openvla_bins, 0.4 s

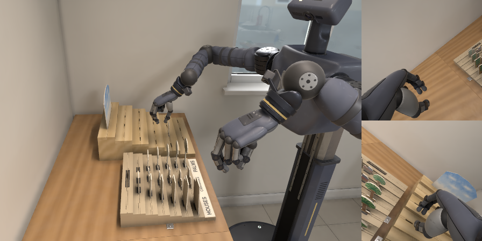R -84 -1 1213, -9 89 44, -99 -2 -17, 20, tips 15 29 124, 24 64 126, 6 64 125, -10 40 65, -22 39 60. L 112 94 601, -6 89 45, 99 -2 15, 19, tips 15 -30 124, 24 -64 125, 7 -64 125, -10 -40 66, -21 -39 60. Base. Camera 1549, 6 -89 -45

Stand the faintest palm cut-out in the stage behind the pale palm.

145 105 195 129 128 123 52 128 128 128 128 128 128 128 128 128 128 128 128 128 128 128 128 128 128 128 128 128 52 128 128 128 128 128 128 128 128 128 128 128 128 128 128 128 128 128 128
